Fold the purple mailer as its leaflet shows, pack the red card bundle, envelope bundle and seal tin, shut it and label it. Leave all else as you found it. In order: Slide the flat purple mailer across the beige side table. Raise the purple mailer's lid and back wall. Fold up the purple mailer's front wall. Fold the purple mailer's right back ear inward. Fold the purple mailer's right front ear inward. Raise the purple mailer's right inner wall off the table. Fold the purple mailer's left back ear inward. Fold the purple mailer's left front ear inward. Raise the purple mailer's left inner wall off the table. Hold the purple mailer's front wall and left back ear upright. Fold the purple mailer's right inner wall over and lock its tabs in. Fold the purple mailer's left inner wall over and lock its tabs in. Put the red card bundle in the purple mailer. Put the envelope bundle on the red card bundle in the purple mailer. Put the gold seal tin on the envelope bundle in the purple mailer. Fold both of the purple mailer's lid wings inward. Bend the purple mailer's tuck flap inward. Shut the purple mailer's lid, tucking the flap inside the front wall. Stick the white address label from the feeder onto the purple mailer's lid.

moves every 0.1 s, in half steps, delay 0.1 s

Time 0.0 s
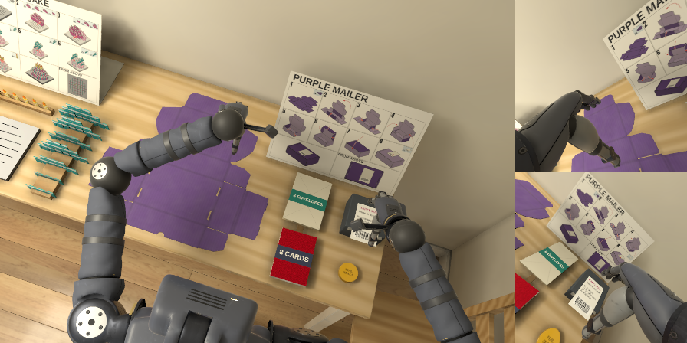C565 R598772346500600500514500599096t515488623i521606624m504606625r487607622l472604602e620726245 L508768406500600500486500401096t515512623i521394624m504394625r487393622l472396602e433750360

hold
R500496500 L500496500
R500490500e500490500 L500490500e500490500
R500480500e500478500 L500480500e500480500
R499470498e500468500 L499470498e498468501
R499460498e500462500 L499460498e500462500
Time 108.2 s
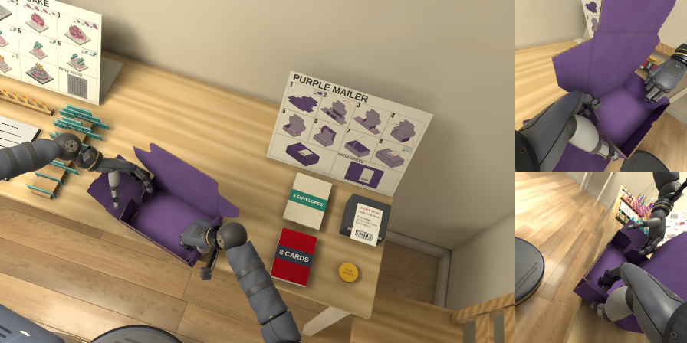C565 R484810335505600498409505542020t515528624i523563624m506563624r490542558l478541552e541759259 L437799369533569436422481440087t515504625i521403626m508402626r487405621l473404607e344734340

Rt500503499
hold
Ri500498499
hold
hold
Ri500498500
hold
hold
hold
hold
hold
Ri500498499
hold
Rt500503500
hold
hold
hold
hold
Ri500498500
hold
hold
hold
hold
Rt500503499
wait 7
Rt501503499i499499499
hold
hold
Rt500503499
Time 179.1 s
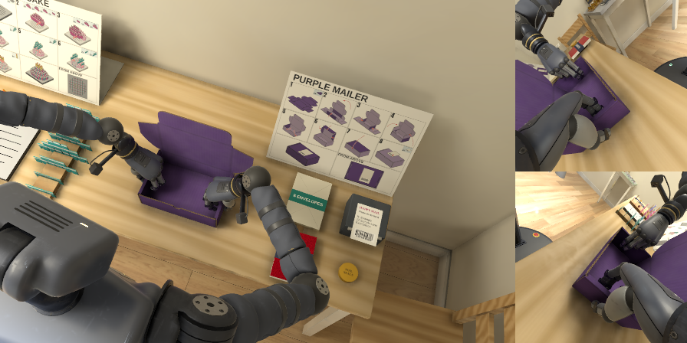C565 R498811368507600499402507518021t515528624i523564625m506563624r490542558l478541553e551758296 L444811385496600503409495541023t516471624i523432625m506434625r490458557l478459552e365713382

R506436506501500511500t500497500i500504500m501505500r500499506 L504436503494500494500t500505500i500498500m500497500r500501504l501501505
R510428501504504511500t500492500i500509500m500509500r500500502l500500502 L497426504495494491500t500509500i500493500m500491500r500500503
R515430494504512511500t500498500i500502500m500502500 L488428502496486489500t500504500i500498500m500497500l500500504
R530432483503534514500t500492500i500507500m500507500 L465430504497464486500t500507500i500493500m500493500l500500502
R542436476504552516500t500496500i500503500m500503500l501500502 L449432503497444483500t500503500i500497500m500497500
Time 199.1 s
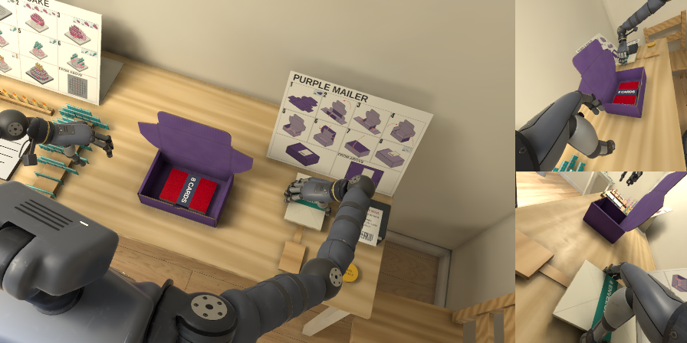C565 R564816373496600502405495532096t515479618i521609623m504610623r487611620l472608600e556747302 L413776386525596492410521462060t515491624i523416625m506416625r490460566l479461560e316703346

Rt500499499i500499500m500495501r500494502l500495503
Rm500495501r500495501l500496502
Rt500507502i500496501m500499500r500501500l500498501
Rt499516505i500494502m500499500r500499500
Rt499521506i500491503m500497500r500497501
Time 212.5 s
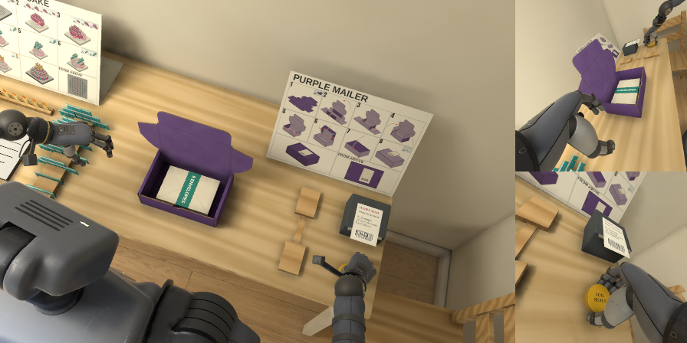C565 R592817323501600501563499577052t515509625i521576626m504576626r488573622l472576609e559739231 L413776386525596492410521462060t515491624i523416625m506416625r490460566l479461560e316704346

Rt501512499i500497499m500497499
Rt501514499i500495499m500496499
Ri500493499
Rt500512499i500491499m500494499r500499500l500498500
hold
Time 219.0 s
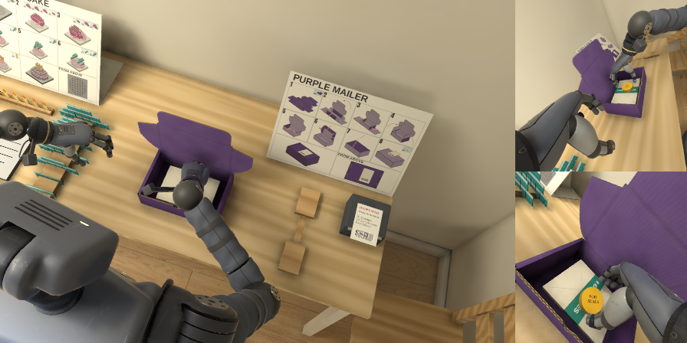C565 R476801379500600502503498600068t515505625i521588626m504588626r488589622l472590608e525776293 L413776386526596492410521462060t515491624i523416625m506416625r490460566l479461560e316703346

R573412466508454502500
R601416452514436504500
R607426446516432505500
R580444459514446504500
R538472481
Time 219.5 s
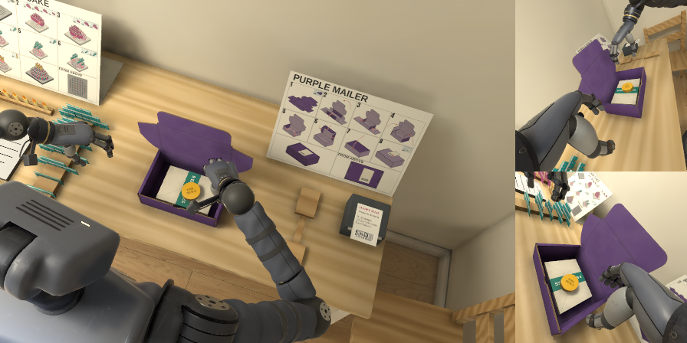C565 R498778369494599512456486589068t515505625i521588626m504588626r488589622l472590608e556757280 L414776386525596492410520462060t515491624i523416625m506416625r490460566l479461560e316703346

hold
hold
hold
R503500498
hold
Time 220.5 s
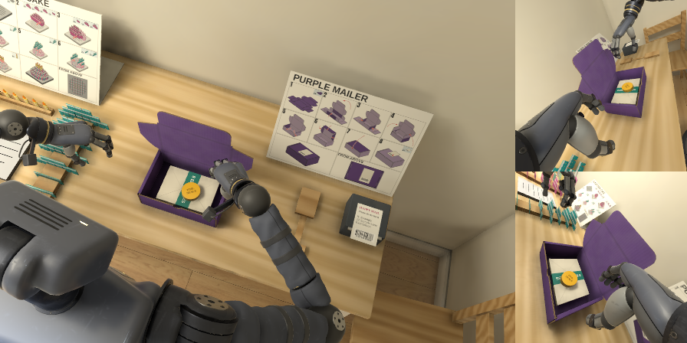C565 R499778368493599513454486588068t515505625i521588626m504588626r488589622l472590608e558755278 L413776386526596492410521462060t515491624i523416625m506416625r490460566l479461560e316703346

R500500500
hold
L503498501502500499500
L506494503503500496500
L512488505505502493500
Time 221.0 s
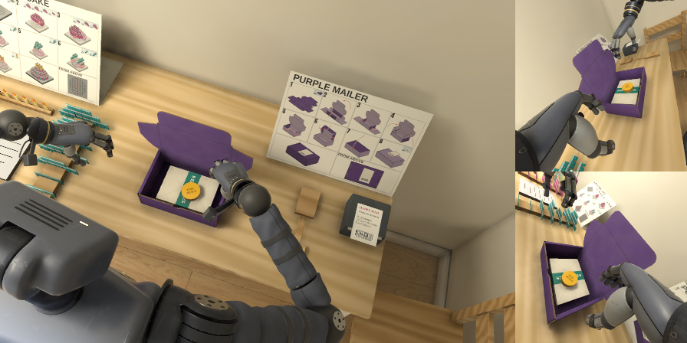C565 R499778368493599512453486587068t515505625i521588626m504588626r488589622l472590608e558755278 L414776386527596493410522462060t515491624i523416625m506416625r490460566l479461560e316703346

L516484507506502490500
L518482511508502489500
L521478516510500485500
L524472518512500484500
L526470522513498483500
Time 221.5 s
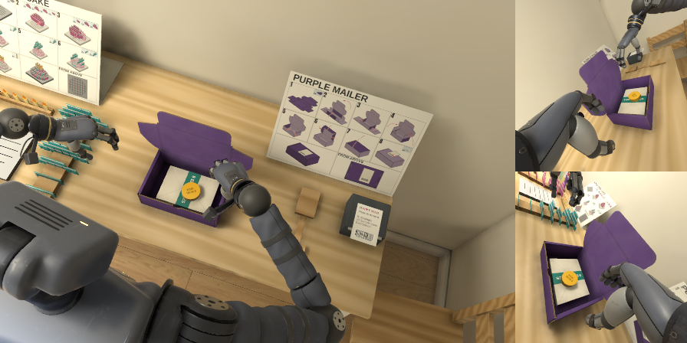C565 R499778368493599512453486587068t515505625i521588626m504588626r488589622l472590608e558755278 L419771390536593499413533465060t515491624i523416625m506416625r490460566l479461560e317704346

L526466526516496484500
L523466533516494484500
L522464538518492483500e505506509
L519466542519488485500e504504507
L515466547521486488500e507510508
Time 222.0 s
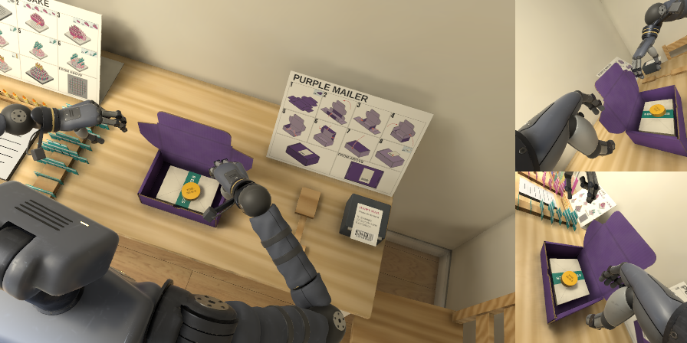C565 R499778368493599512453486587068t515505625i521588626m504588626r488589622l472590608e558755278 L426762399549586514421551467060t515491624i523416625m506416625r490460566l479461560e318706348

L509472548518484492500
L502476549518482495500
L498482549516480500500e507510508
L493490548512478505500e506512506
L488498544509478508500e505518504
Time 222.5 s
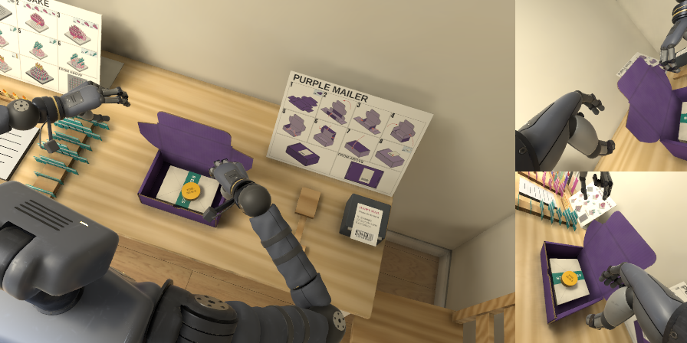C565 R499778368493599512453486587068t515505625i521588626m504588626r488589622l472590608e558755278 L427755413548580535428559463060t515491624i523416625m506416625r490460566l479461560e319709350

L484508537505482513500e505516504
L480514530501484518500e504518503
L480520521497488520500e503520501
L480528509494494522500e503518501
L482530501489498522500e504514503
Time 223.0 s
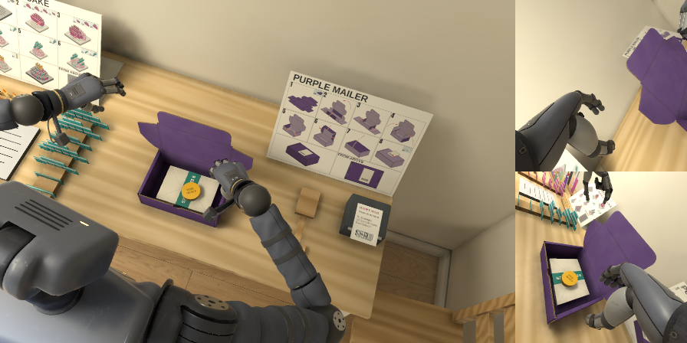C565 R499778368493599512453486587068t515505625i521588626m504588626r488589622l472590608e558755278 L421760421529586542426548453060t515491624i523416625m506416625r490460566l479461560e320714351

L485532490487504521500e505518502
L489532481485510522500e505520502
L493530472484514521500e502518499
L496526465484520516500e502516499
L500520459484524512500e500516496
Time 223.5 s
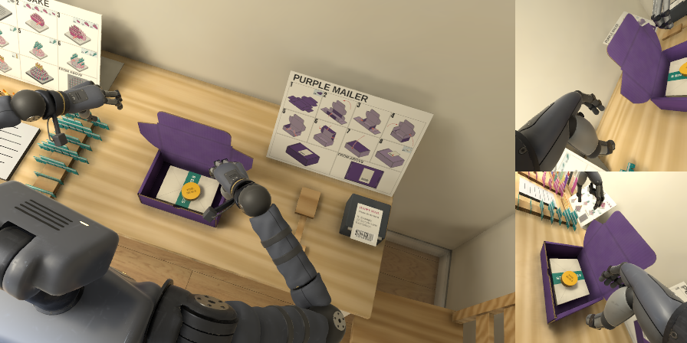C565 R499778368493599512453486587068t515505625i521588626m504588626r488589622l472590608e558755278 L418768416516594529416528454060t515491624i523416625m506416625r490460566l479461560e321718351

L503514457484526509500e500516496
L507508455487528505500e503516498
L508504457487530501500e501514497
L509500458487528498500e501512497
L508496461491526496500e503512498
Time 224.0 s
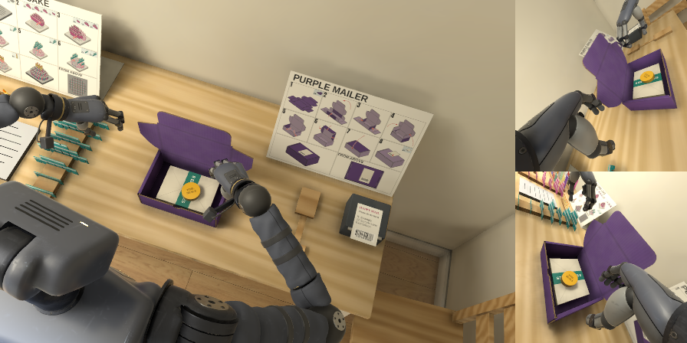C565 R499778368493599512453486587068t515505625i521588626m504588626r488589622l472590608e558755278 L419771404517598512405519474060t515491624i523416625m506416625r490460566l479461560e322722350

L507492464493526495500e500512496
L507490468494524494500e501510497
L508490473496520493500e501508497
L506492478496516493500
L505494484497512495500
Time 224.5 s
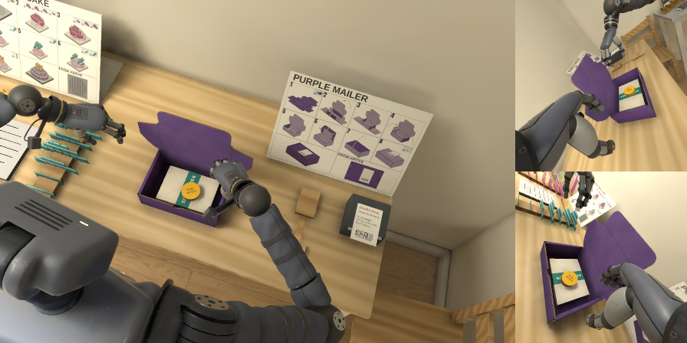C565 R499778368493599512453486587068t515505625i521588626m504588626r488589622l472590608e558755278 L421768395523597503403523493060t515491624i523416625m506416625r490460566l479461560e322725349

L503494489498508497500
hold
L501500497499502498500
hold
hold
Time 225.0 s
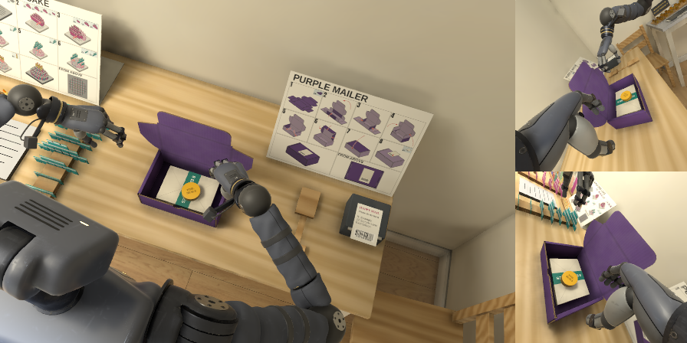C565 R499778368493599512453486587068t515505625i521588626m504588626r488589622l472590608e558755278 L422768393526597501403526498060t515491624i523416625m506416625r490460566l479461560e322725349

hold
Lt500501500i500499500m500501500
Lt500506501i498493501m499513496
Lt500513501i495485501m498530480
Lt500518499i494483499m499534462
Lt500515498i494488497m501524461
hold
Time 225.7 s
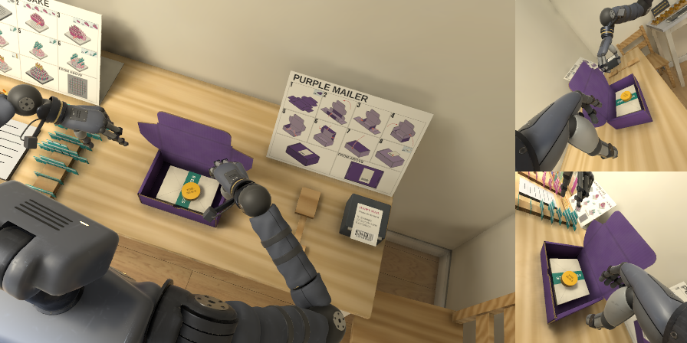C565 R499778368493599512453486587068t515505625i521588626m504588626r488589622l472590608e558755278 L422768393526597501403526498066t515504625i519400626m505447603r490460566l479461560e322725349

hold
Lm501501494
hold
hold
Lm500500499
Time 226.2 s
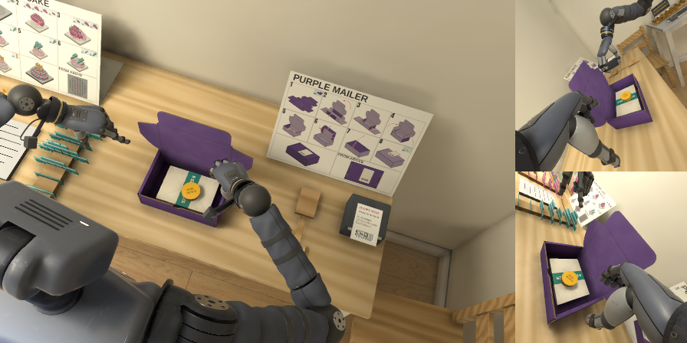C565 R499778368493599512453486587068t515505625i521588626m504588626r488589622l472590608e558755278 L422768393526597501403526498071t515512623i515397625m506457576r490460566l479461560e322725349

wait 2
Rl501497501
Rt500498500i499503500m500495498r500499500
Rt500493500i497508500m500480490r500484496l501492502
Rt500487499i495513499m501461470r501460479l504471498
Rt500486498i495513498m502464456r502455456l507452476
Ri497508498m502481463r502473453l505462456
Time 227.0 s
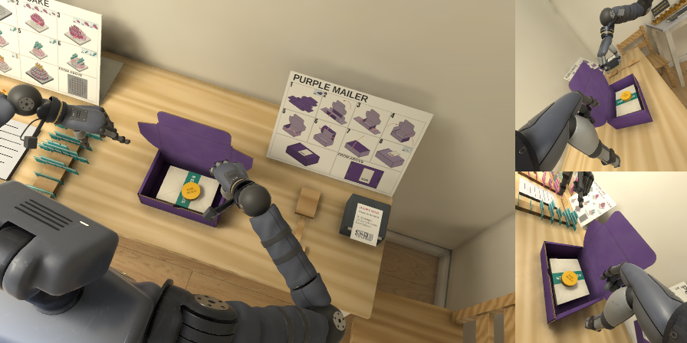C565 R499778368493599512453486587068t515498625i518598626m505563612r488567615l474576611e558755278 L422768393526597501403526498071t515512623i515397625m506457575r490460566l479461560e322725349

Rt500495499m501495480r501492469l501485458
Rl499500476
Rr500501497l500501494
Rr500500498l501500498
Rr500500499l501500498
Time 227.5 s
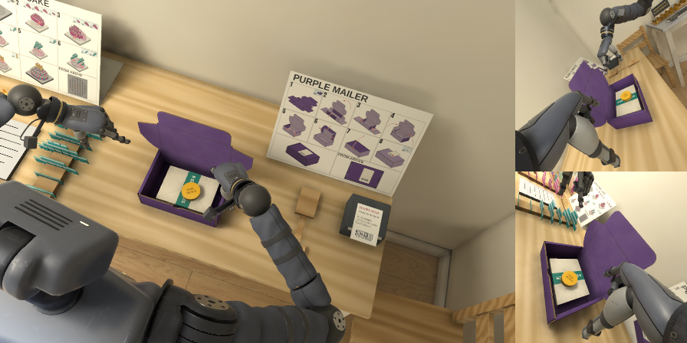C565 R499778368493599512453486587072t515488623i515606624m506543575r490540566l479538562e558755278 L422768393526597501403526498071t515512623i515397624m506457575r490460566l479461560e322725349

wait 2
R506496499500496500500t500503501i500497501 Lt500497501i500501500
R512494498501492502500t500505501i500496501 L503498501t500495502i500503501
R518492499501490502500t500505501i500496501 L504498503t500490502i500504501m500500499r500500499l500500499
R520492498502488503500t500508501i500496501m500500499l500501499 L505500502500502500500t500494501i500501500r500499500l501500500
R522490499504484503500t500512501i500492502m500500497r500500498l500500498 L505500502t500498501
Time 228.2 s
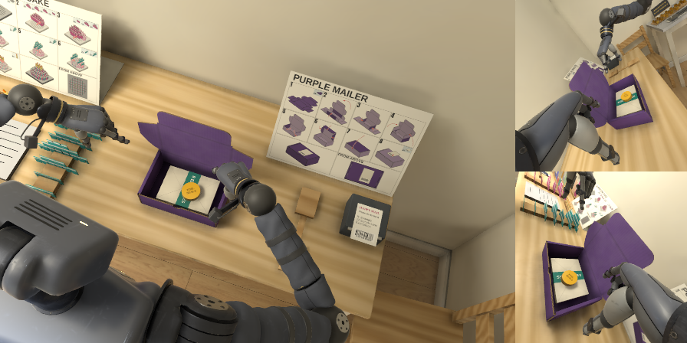C565 R501777368492599512449485585065t515492624i515602625m506543575r490540566l479539560e560753277 L422767393526597501403526498064t515508624i515401626m506457574r490460566l479461559e322726349

R522490499504484503500t500504500i500494500m501500500r500501500l500501500 L506500503t500495501i500505501m500500498r500499498l500499498
R524488498504484503500t500501500i500496500m500500501l501500500 L505500504500502500500t500499500i500504500m500500501r500501500l500500501
R524488498502484503500t500500499i500501499r500500501l500500501 L506500503t500496499m500500501r500500501l500500501
R527490499502482503500t500501500i499500500 L506498503500502500500t500496499i500501499r500500501
R527490499504482503500t500506501i500495501m500500498r500500499l500500499 L506500503t500495499i500503500
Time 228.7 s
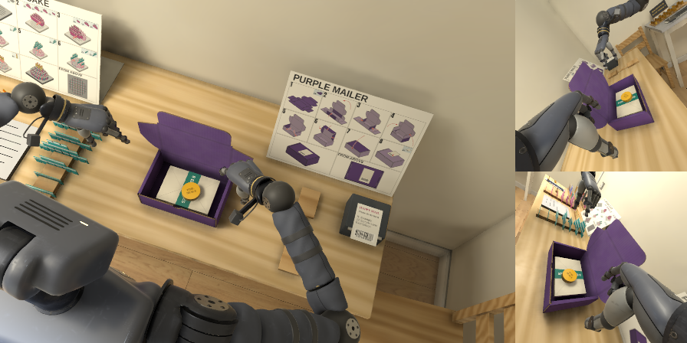C565 R508773367487598514437481575053t515501624i515595626m506543574r490540566l479539560e565747274 L424767394526597500403526500054t515500625i515406626m506457574r490460566l479461560e324727351

R527488499504482503500t500504500i500495500m500500501r500500501l501500500 L506500503500502500500t500498500i500504500
R524488498502484503500i500497500m500500501r500500501 L505500502t500497500i500504500
R524488498502484503500t500501499i500499499m500500501 L504500503500502500500i500503500
R524488498504484503500t500503500i500497500 L505500504i500504500
R522490499503484501500t500504500 Lt500497500
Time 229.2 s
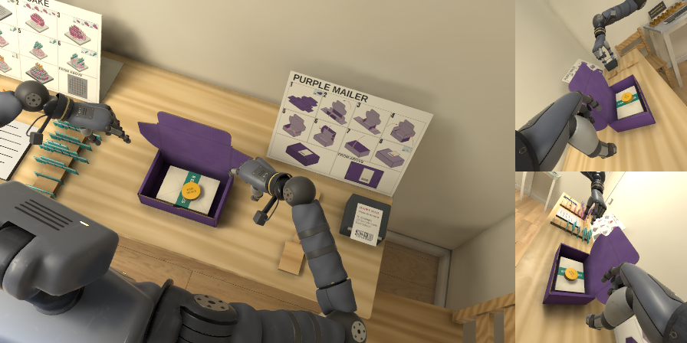C565 R514771367483597514427478565046t515505624i515590626m506543574r490540567l479539560e566744273 L425768395526597500403526502047t515495625i516411626m506457574r490460566l479461560e325728352

R521492500501486502500t500505500i500496500 L505500502500502500500t500493500i500503500
R520492498501486502500t500504500i500497500 Lt500492500i500504500
R518492499501488502500t500504500i500493500 L503500501i500508500
R513492499501490502500t500504500i500496500 Lt500498500i500504500
R511494499501492502500i500496500 L503500501t500498500i500504500
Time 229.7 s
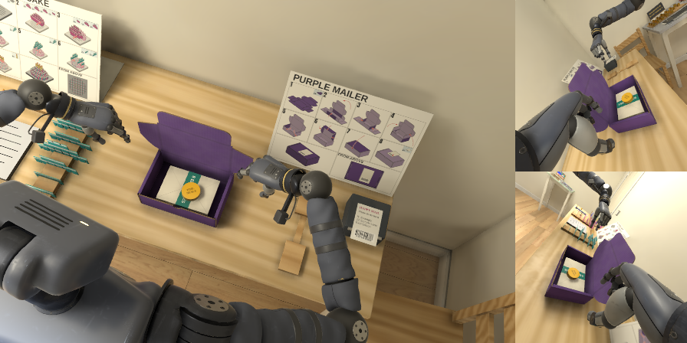C565 R519768367479597514420475554037t515511624i515583626m506543574r490540567l479539560e566743274 L426768395526597499403526503035t515487625i516418626m506457574r490460566l479461560e326729353

Rt500503500i500496500 Li500503500
Rt501500500i500498500r500500499 Lt500497500
R500500500t500505499i500494499m500500498r500500498l500500499 Lt500497499i500504499
Rt500501500i500497500m500500499r500500499l499500500 Lt500492499i500508499m500500497r500500497l500500498
Rt500505499i501494499m500500499r500500499l500500499 Lt500499500i499499500m499500500r500501500l500501500
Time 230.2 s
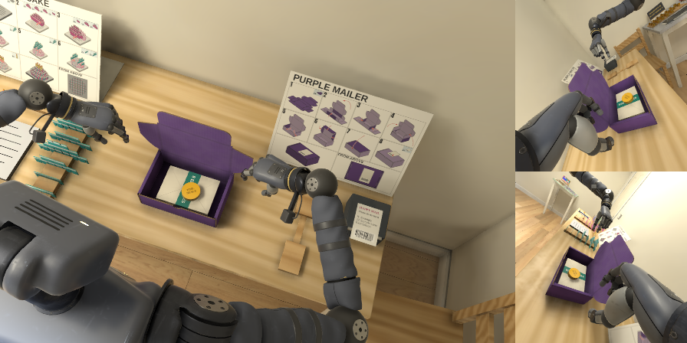C565 R521767367478597513418474551030t515515624i515577625m506543574r490540566l479539559e566743275 L427768395526597499403526503029t515484625i516423625m506457574r490460566l479461560e327729354

Rt500500501i500502500m500500501r500500501l500500501 Lt500502500m500500501r500500501l500500501
Rt500499500 Ll500500501
Li500499500
R498500501
R497500502
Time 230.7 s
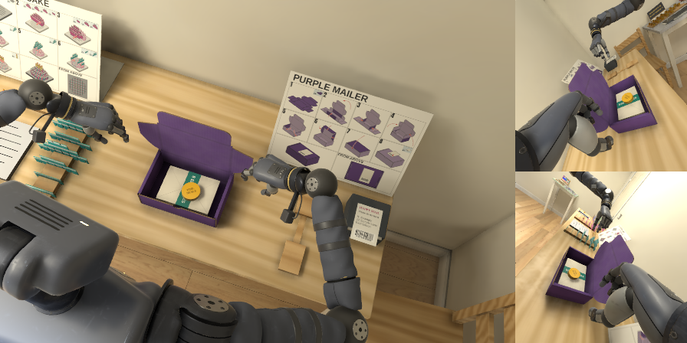C565 R521768367478597513418474551029t515516624i515577625m506543574r490540566l478539560e566743275 L426768395526597499403526503029t515484624i515423625m506457574r490460566l478461560e327729354

hold
hold
R500500500
hold
R501498511504486503500 L503496510501514497500
R504490535511458508500 L514490533503542489500
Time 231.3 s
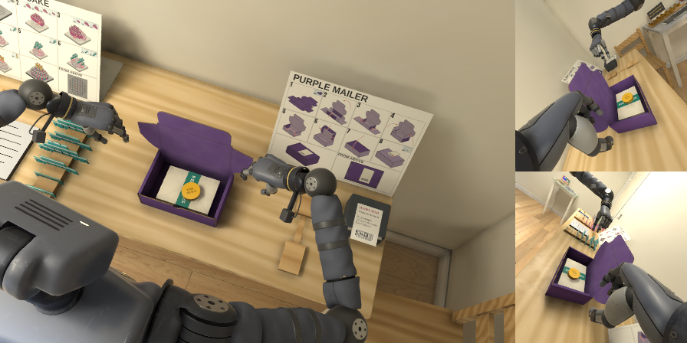C565 R520767367477596513416473548029t515516624i515577625m506543574r490540566l478539560e566744277 L427767396527596499404527506029t515484624i515423625m506457574r490460566l478461560e328730354

R505486557517436513500 L525486552505564481500
R504484569519424517500 L533484562505576476500
R504484569518422515500 L534484561507578475500
R500482562517430513500 L536482551506570478500
R495484553514440513500e439442628 L536484539505560481500
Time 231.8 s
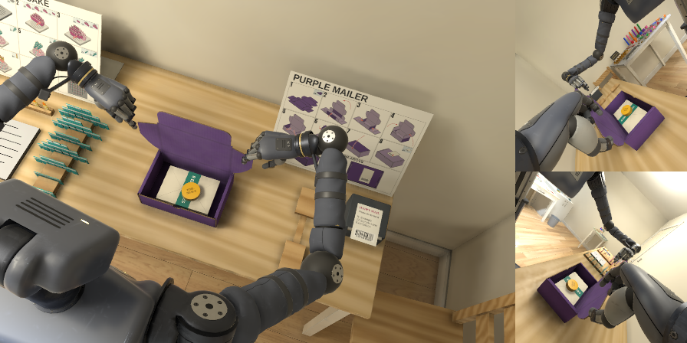C565 R520763382458591508409459491029t515516624i515577625m506543574r490540566l478539560e556745304 L434763409539591484429541558029t515484624i515423625m506457574r490460566l478461560e350737369

R488496539509462508500e458446588 L537494521503538489500
R479508528e476472543 L540510505501516497500
R469526518500502500500 L541526495500500500500
R462536514498508501500 L541534491498492501500
R466534510497514502500 L530534492497486502500
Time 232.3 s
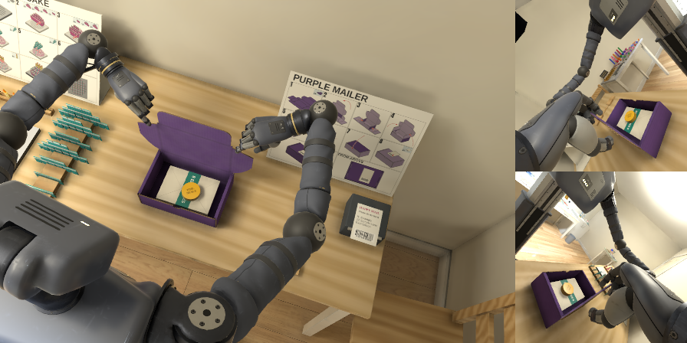C565 R514765391452588503416455470029t515516624i515577625m506543574r490540566l478539560e546736324 L445765412542588475447545572029t515484624i515423625m506457574r490460566l478461560e373735378

R476524507497520502500 L520524495497480499500
R488514500499538503500 L508514493498462497500e436528472
R493506492503558505500 L500506488502442495500e396532453
R495500482508570502500e547564372 L495502482506430494500
R491498475514572497500 L495498475514428497500
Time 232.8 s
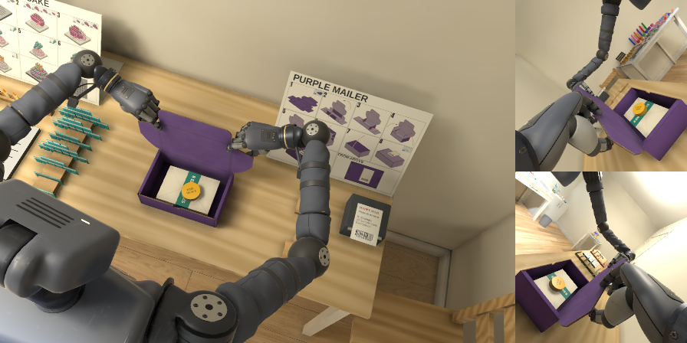C565 R510770392453586519412453500029t515516624i515577625m506543574r490540566l478539560e550746313 L449770411549587490427547549029t515484624i515423625m506457574r490460566l478461560e362742372

R489498476514570492500 L499498473516430500500
R485500481511566491500 L502500476514434501500
R483500487508558493500 L504500479512442500500
R482500489504546495500t502501501 L507500480507454501500
R483500494503538496500i499501500 L509500483504462500500t503500501i499499500
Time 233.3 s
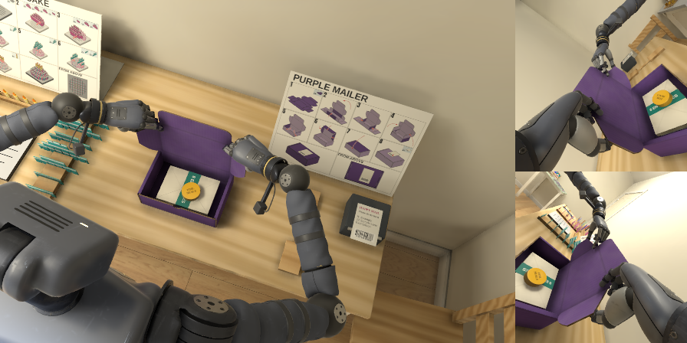C565 R507770388482586548423457547029t513516624i516576625m506543574r490540566l478539560e559753281 L449770405541586530409542503029t513484624i515424625m506457574r490460566l478461560e337740358

R484502495503536496500t503501501 L512500484504464503500e504534479
R479502496501540497500 L516500484504460503500t504499501e529578465
R473502497501546497500t504501500i499503501e437572494 L519500485501454502500t504498500e554608453
R472502500499548498500e398602502 L518502487500450500500
R474502503501542497500t504502500i499503501e397590508 L520502491503456501500t504497500
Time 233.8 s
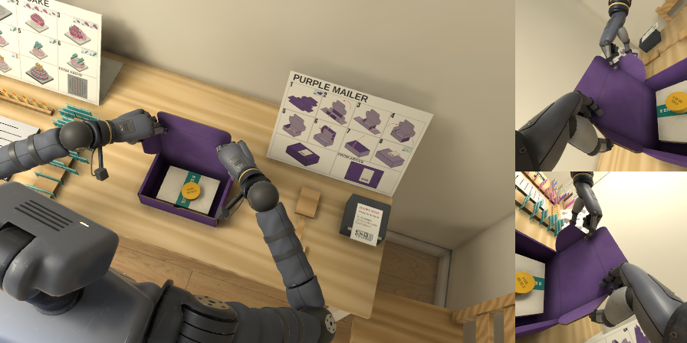C565 R502770386501585552441458569029t514515625i515576626m506543574r490540566l478539560e554760278 L452770402528586543412541475030t514485625i515424625m506457574r490460566l478461560e342753352

R472502507503532496500i499504500 L525502491504466503500t504497500i500498500
R468502509503522494500t504502500 L529502490506478503500
R470504508503514494500i499505500 L531502489506486503500t504498499i500497500
R481502504 L518502492504494503500
R495500498502498499500t504502500 L503500494503502501500
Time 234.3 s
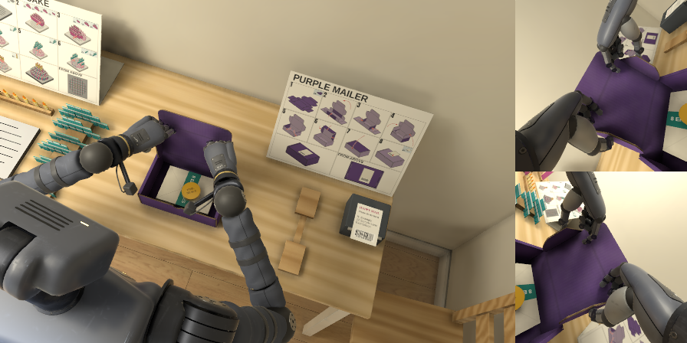C565 R496770388516583553456457579030t515516625i514578626m506543574r490540566l478539560e533776281 L458770399517583553419542459030t516484624i515422625m506457574r490460566l478461560e358769345

R511494487502488499500t504502499 L481494495502510499500i500501500
R526486476504480500500i500502499 L463488496503518496500
R539480476505474504500t502502499i501499499 L453482501502526495500t501498500
R546480479501470506500t500502500i501497500 L448480506499530494500t500498500
R549484486496470509500 L451482514494530494500t499498500
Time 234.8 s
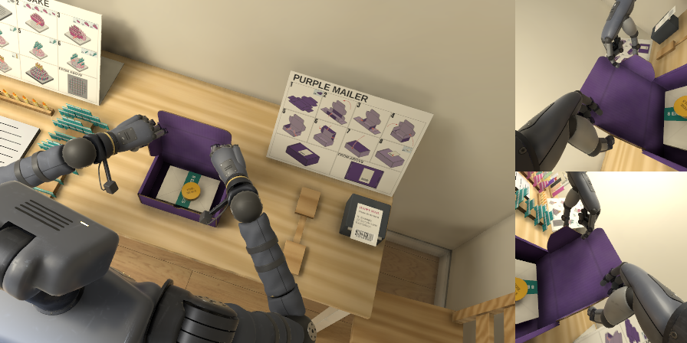C565 R502767384506581558445454570029t518517624i515579625m506543574r490540566l478539560e545769275 L451767399527582551415545472029t517483624i515423625m506457574r490460566l478461560e346762346

R550486490493470513500t498500500 L456486516488530495500t498499500
R547486494492472514500t498500500i500498500e557430486 L460486518485528494500i500502500
R535486496494474515500t498503500i500495500m500500499r500500499l500500499e525466495 L470486517486526492500t499497500i501504500m500500499r500500499l500500499
R515488498497476515500t499500500i500499500m500500501r500500499e500498504 L482488513490524490500t499500500i500501500m499500500r500500499l501500500
R507490501499476514500m500500501r500501500e488518511 L491490512491524489500m499500500r499500500e495482507
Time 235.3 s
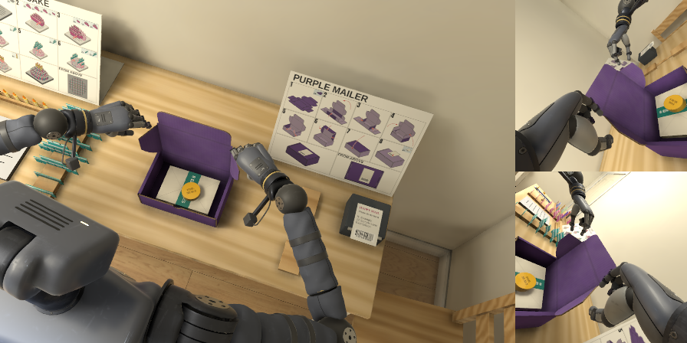C565 R512763381481583552433450555025t516519624i515574626m506543574r490540566l478539559e562751271 L441763402545583533414550492025t516481624i515425625m506457574r490460566l479461559e327734352

R505488502501476513500i500501500r500500501l501500500e480526518 L495490512491524489500m500500501r500500501e507514501
R506488503502476515500t500501500i500498500e477530524 L498490508490524487500t500499500i500501500e518536499
R508488509504464523500t500502500i500497500m500500499e468532545 L500486512490536478500t500498500i500503500m501500500r501500500e543570499
R510484517507448533500t499500500i500499500e460530580 L503482517486552467500t500500501i500501500e577590510
R512480525506444543500t500502500i500497500r500500499e459518601 L505480525482556460500t500498500i500502500r500500499
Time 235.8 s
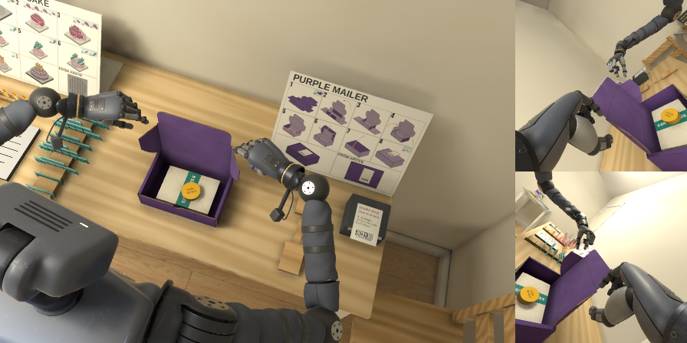C565 R513760382455577546430438536024t515519624i515574626m506543574r490540566l479539559e557757277 L441760405562578513421561508024t515480624i515426625m506457575r491460566l479461560e332742352

R509486532493464548500t500503500e465506589 L510486529468536463500t500497500i500503500r499500500
R505494529477488545500i500496499 L515494526453512474500t500496499i500504499r499500500l500500499
R501498518466512538500t500508499i500491498m500500497r500500497l500500498 L513498515447486488500t500492499i500508499m500500497r500500497l500500498
R499500510459528530500t500501500i500498500m500500501r500500501l500500501 L508498507448470497500t500499500i500501500m499500500r501500500l499500500
R498500508457536526500t500504500i500496500m500501500r500500499l500500499 L507500505448462502500t500496500i500504500m499500499r500500499l500500499
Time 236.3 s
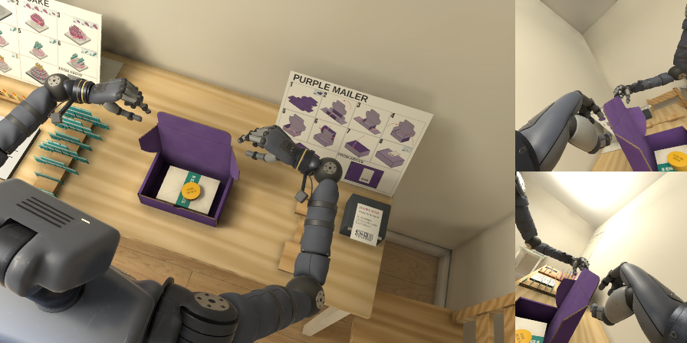C565 R513757389423557528454420538015t515525624i515567624m506543572r490540564l479539558e549761294 L445757410580557481440580491015t515475624i515432625m507457573r490460564l479461559e349754356

R497500511461536524500t500497501i500504501m500500502r500500502l500500501 L507500508453464501500t500503501i500496501m500500502r500500502l500500501
R499502510468530520500m500500501r500500501 L507502508464472502500e469490485
R500502509477522516500 L505502504478482501500e477488492
R500502504488512507500 L503500501489490501500
R500500500497504502500 L500500500
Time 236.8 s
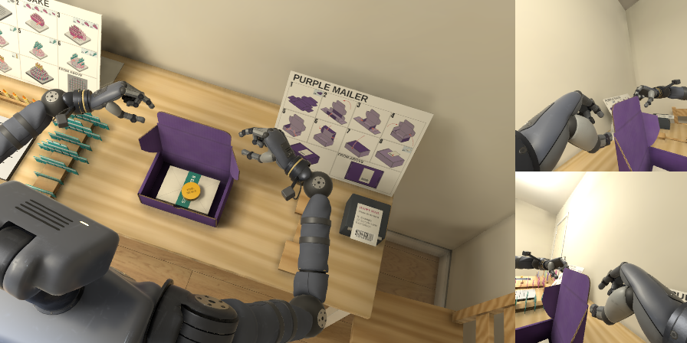C565 R513757391421552532483430569019t515522625i515571625m506543574r490540566l479539559e550763284 L446756411584552483447569452019t515477625i515429626m506457575r490460566l478461560e341753351

hold
hold
hold
hold
R480500505503500501500 L518500492503500496500
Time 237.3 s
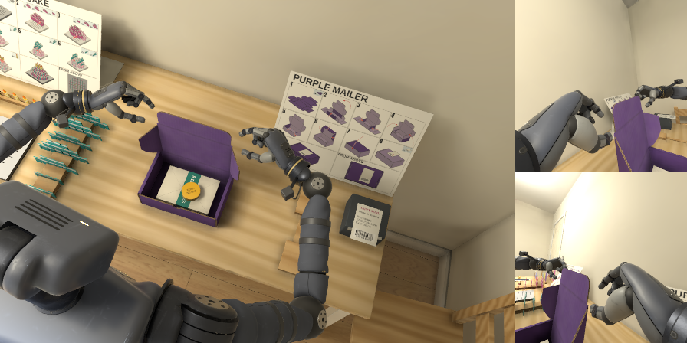C565 R513757391421552532483430569020t515522625i515571625m506543574r490540566l479539559e550763283 L446757412583552483447569451019t515477625i515428626m506457575r490460566l478461560e341753351

R459502512506500503500e486512508 L538500486504498491500
R451504514509500504500e478518510 L547502482504498491500
R457500513510500501500 L542502485508500493500
R472500507512490489500 L527500491516510505500
R488498502514478476500 L511498496526522513500
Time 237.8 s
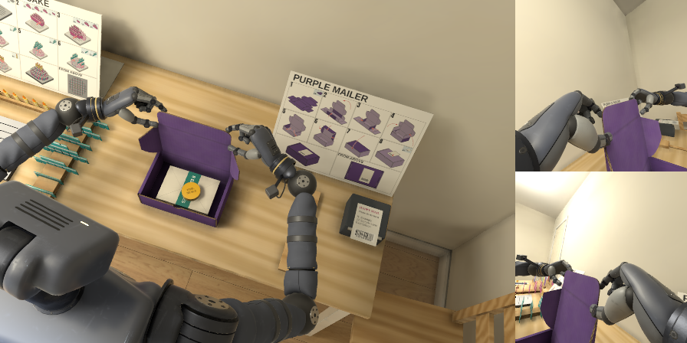C565 R503757394420549535483425565020t515522625i515571625m506543574r490540566l479539559e546766286 L456757408586549485450574455019t515477625i515428626m506457575r490460566l478461560e346758350

R498498501523470468500 L502496499536532512500
R498500497534464471500 L500502496544536505500e531490531
R496502489547464478500 L496504489552534494500
R496504481556466485500 L494504481556534482500
R494506481561464486500t498500500 L494506481558536476500t499501500i500501500
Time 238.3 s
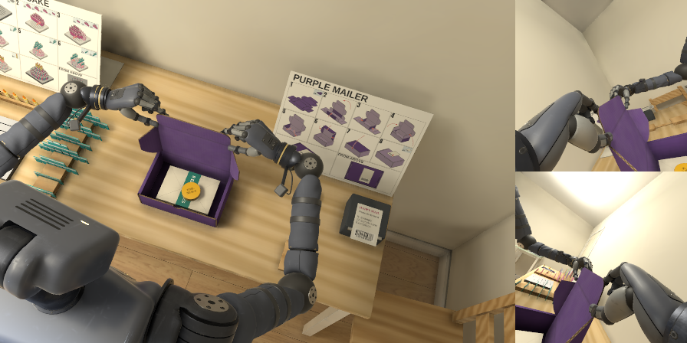C565 R502757392424557530451418530020t517522625i515571625m506543574r490540566l479539559e545763296 L455757406580558484442581502020t516477625i515427626m506457575r490460566l478461560e353756357

R494510485561462486500 L497510483557538479500t498501500
R494514490557462486500t495500500 L500514488556538482500t496500499i500502499e544492528
R495516491551466485500t493500500 L500516491551534485500t495500499i500503499
R495516491539476480500t493500499 L499516489543524494500t494501499
R497514490525490479500t493500499e513488502 L499514489531512503500t495501500i501503500
